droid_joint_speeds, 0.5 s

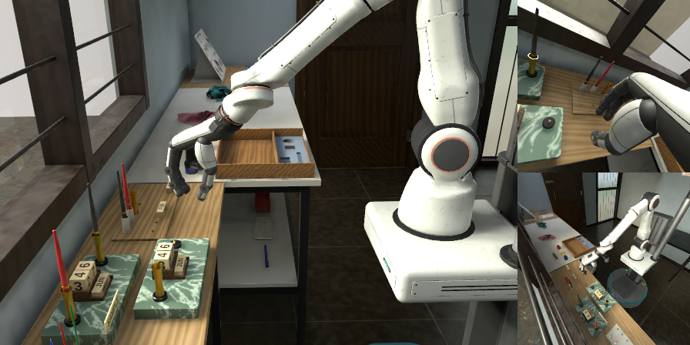R joints 10 5 128 -56 15 65, 599 -112 120, 8 1 -100, 87 -49 6, 33, tips 22 38 176, 33 93 178, 9 92 178, -15 57 94, -31 56 85. Torso joints 478. Base. Camera 458 903 592, -2 -92 -39, -100 2 -1

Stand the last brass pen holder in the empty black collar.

[0.08, 0.57, -0.78, 0.33, 0.36, -0.46, 0.77, 0.000, 0.003, 0.000, 0.000, 0.001, 0.000, 0.000, 0.001, 0.000, 0.002, 0.000, 0.000, 0.001, 0.000, -0.001, 0.000, 0.000, 0.000, 0.000]
